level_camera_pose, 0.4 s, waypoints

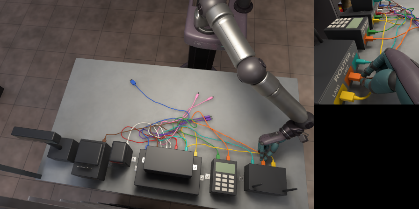R 407 1115 209, -15 71 -69, -98 0 21, 0, tips 14 41 125, 18 56 127, 7 45 63, -10 43 56, -22 42 51. Base. Camera 1950, -6 91 40, 100 7 0
R602779302485571431402500521000t500500500i500500500m500500500r500500500l500500500 B500500500

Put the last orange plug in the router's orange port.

R602779303485571431402500521020t500480500i497516498m499499512r500498508l501498507
